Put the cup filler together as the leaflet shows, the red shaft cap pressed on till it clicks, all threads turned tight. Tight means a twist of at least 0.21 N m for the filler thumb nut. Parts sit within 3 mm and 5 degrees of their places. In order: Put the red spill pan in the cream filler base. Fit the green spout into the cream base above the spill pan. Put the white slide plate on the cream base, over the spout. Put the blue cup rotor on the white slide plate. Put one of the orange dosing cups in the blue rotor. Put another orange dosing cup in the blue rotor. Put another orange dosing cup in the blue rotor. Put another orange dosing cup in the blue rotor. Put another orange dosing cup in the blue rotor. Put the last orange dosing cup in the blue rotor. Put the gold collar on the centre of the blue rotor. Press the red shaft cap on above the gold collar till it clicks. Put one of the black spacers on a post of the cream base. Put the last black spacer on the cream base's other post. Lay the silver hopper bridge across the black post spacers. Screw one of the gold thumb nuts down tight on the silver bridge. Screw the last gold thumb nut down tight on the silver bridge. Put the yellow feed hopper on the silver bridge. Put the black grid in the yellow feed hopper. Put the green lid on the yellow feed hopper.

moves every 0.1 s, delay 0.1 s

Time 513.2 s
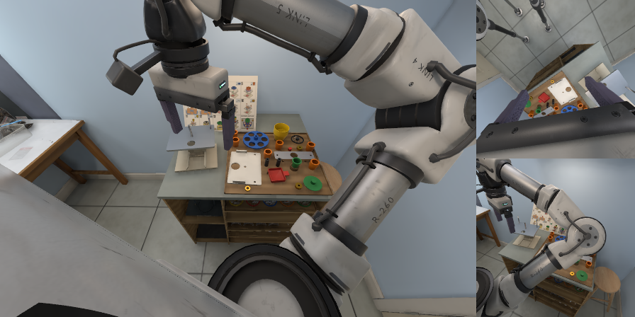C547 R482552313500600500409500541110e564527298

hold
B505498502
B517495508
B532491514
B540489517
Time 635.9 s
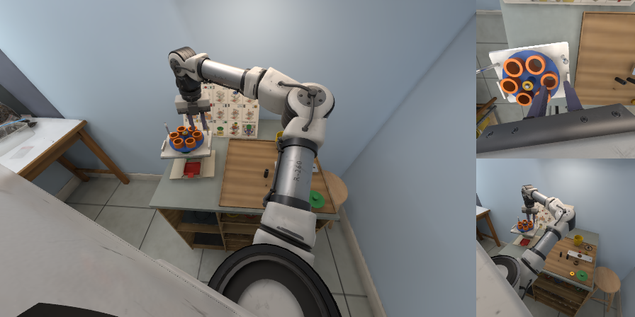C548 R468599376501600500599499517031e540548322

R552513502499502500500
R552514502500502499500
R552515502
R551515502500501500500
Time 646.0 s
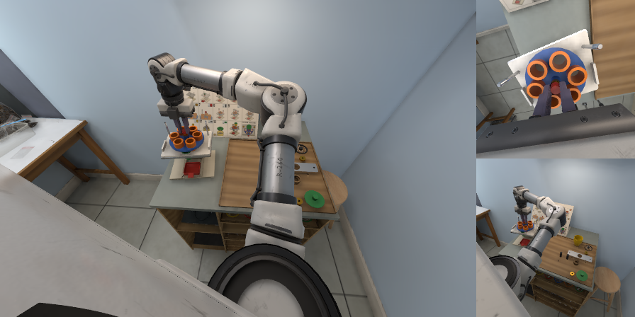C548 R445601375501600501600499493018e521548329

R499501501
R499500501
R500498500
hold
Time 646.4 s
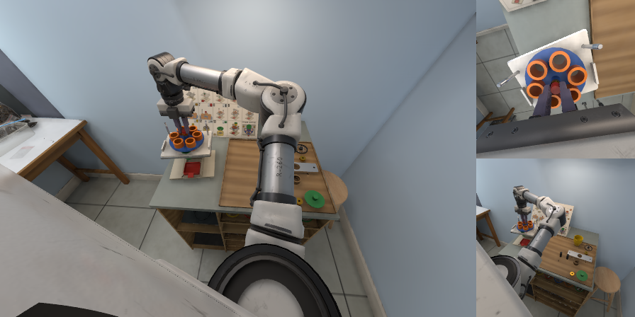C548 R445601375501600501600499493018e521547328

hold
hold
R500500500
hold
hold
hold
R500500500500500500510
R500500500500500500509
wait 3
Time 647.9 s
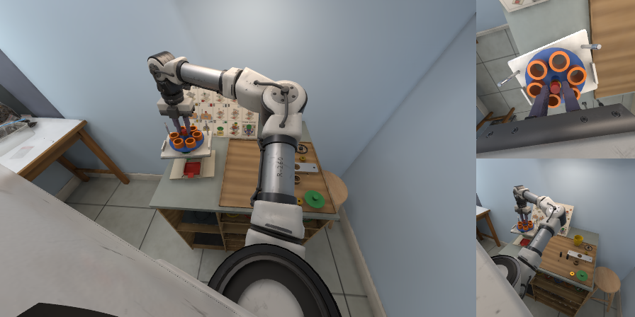C548 R445599375501600501600499493027e521546328

R522488495500501500500
R536498492500502500500
R545506490500502500500
R549511488500502500500
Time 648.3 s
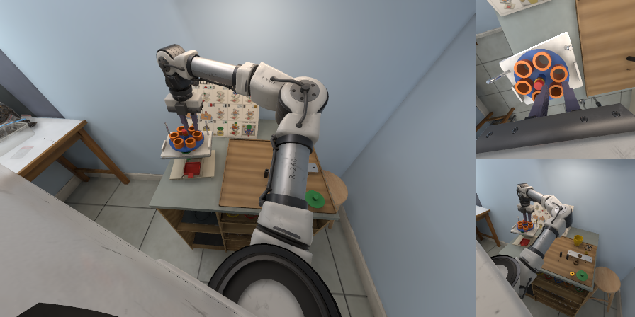C548 R459597372501600501600499491027e534544323

R550514488499502500500
R550516488499502499505
R549518488499502499500
R549518488500502500500
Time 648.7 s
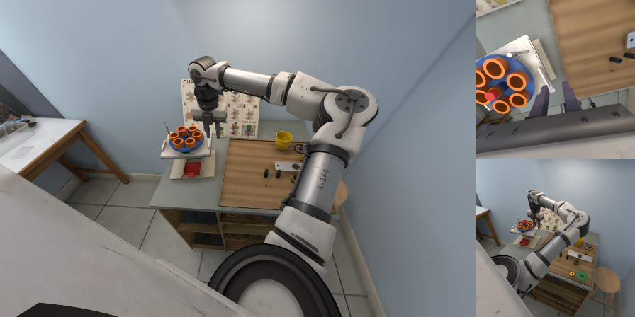C548 R483604366502600500599498488027e552546314

R549519489500502500500
R549520489499502500500
R548522489499502500500
R548523489500502500500
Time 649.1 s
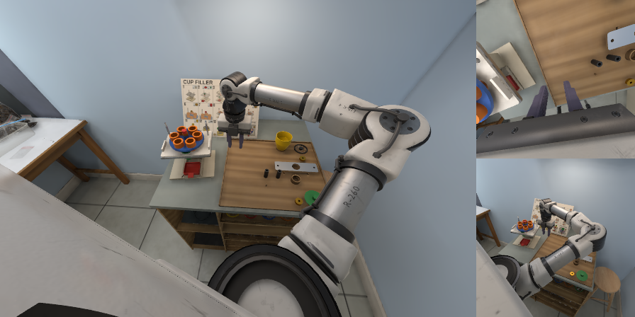C548 R501612362501600500599499485032e568550303

R547523489500502500500
R546524489500502499500
R543525490500502499500e523516473
R538526491500502500500e519516476
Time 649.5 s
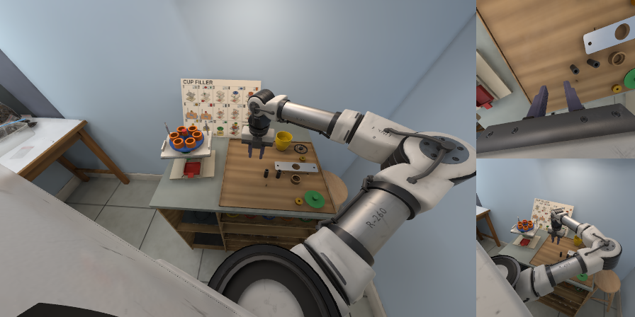C548 R523624356502600500598498482032e580555290

R530526493500502500500e514513481
R520523495e509511488
R510520498
R503515500
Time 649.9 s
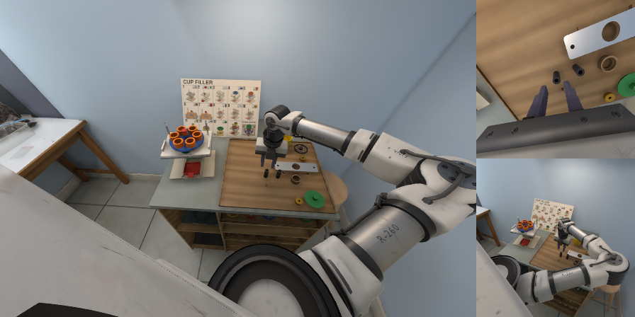C548 R530632354501600500598499481032e584561284

R500508500
R500502500
hold
hold
R500506500
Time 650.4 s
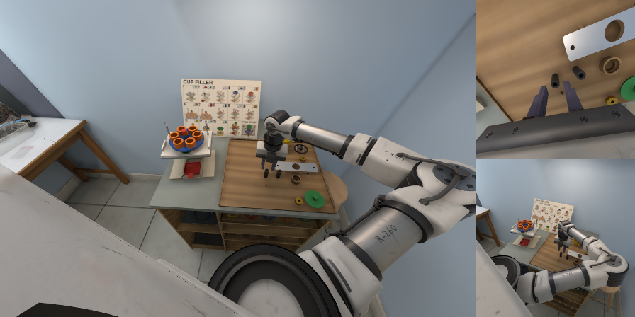C548 R530634354502600500598498481032e584562285

R500512500499501501500
R500516500
R500516500
R500512500
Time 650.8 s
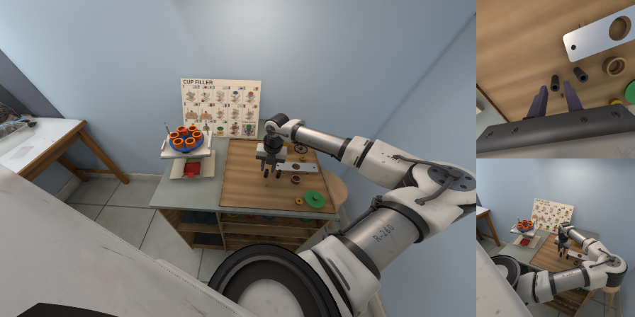C548 R530640354501600499598499480032e584565285

R500508500
R500504500
hold
hold
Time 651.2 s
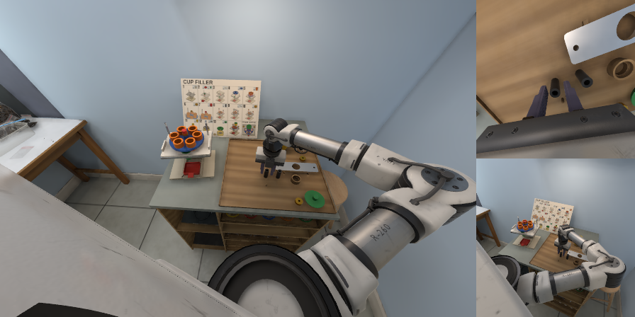C548 R530643354501600499598499480032e584566286

R500500500500500500478
hold
hold
hold
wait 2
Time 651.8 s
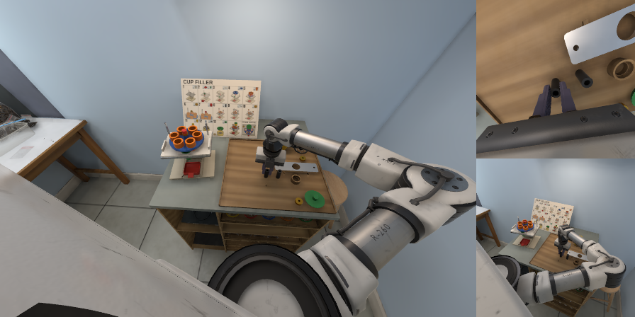C548 R530643354501600499598499480017e584566286

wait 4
R500492500
R499483500
R495475502
R490471505500501500500
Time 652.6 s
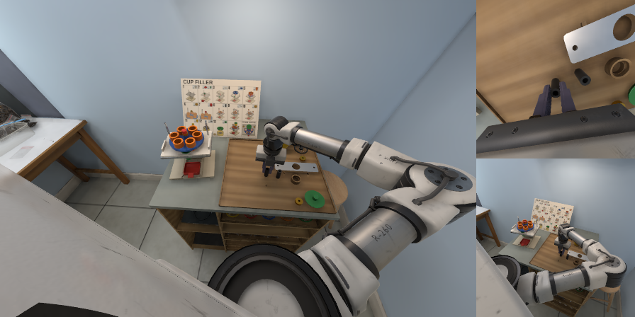C548 R530638354501600499598499480017e584563285

R480467511
R472464514500502500500
R467463517
R464464518500502500500
